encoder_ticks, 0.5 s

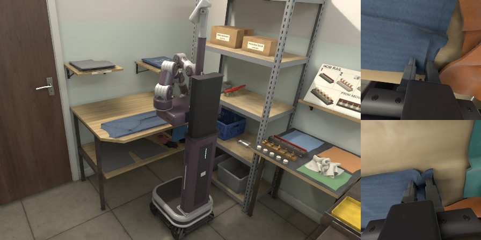R joints -4 65 -8 106 -1 17 4, 467 -165 817, 0 0 -100, 1 -100 0, 21. L joints -59 30 81 27 0 42 60, 277 -178 817, 1 -1 -100, 1 -100 1, 22. Torso joints 745. Base. Camera -1264 1121 1744, 70 -57 -43, -61 -79 6
2007,2792,1961,3249,2040,2239,2091,21,1373,2386,2973,2351,2049,2522,2729,22,745,0,0,2048

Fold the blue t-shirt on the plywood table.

1994,2796,1963,3245,2047,2236,2094,6,1379,2370,2991,2363,2044,2512,2725,6,745,0,0,2048
